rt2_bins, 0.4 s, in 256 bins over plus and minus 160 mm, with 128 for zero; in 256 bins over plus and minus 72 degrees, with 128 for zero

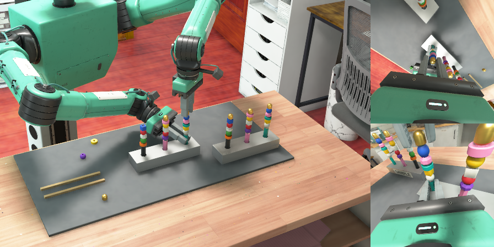R 635 34 63, 92 23 -31, 24 -97 -1, 13. L 637 36 167, 2 1 -100, 30 -96 0, 22. Camera 1613 -985 1035, -58 60 -54, 70 71 4

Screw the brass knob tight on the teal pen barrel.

0 128 128 128 128 128 128 255 127 127 128 128 128 205 211
